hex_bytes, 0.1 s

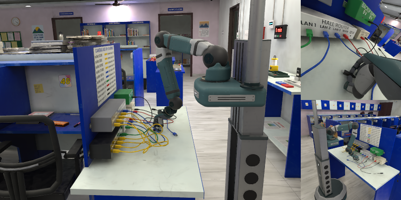R 20 550 1413, -25 96 -10, -41 -2 91, 2, tips 18 34 106, 18 58 108, 7 43 69. Base. Camera 546, -1 24 97, 100 3 0

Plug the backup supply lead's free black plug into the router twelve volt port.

80E80580277F94A918FFF800800800800800800800800800800800800
